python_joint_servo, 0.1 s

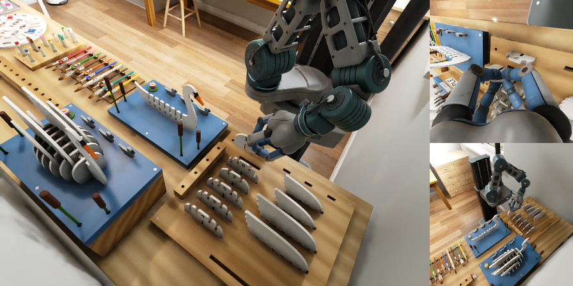R joints 40 -104 12 126 45 66 -26, 378 -9 956, 5 -56 -83, 62 67 -41, 8, tips 0 -14 156, 14 0 156, 0 13 155, -13 0 155. Torso joints 584. Base. Camera 802 109 1491, -52 -31 -80, -59 81 7
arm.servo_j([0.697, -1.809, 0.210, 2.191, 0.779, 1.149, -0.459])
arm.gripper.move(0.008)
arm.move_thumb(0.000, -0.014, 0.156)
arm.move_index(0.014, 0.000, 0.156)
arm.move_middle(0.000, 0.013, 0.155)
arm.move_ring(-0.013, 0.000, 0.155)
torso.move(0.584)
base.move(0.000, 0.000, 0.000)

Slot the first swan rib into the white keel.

arm.servo_j([0.836, -1.874, -0.078, 2.359, 0.737, 1.093, -0.691])
arm.gripper.move(0.000)
arm.move_thumb(0.000, -0.003, 0.150)
arm.move_index(-0.004, 0.000, 0.145)
arm.move_middle(0.000, -0.004, 0.145)
arm.move_ring(0.005, 0.000, 0.145)
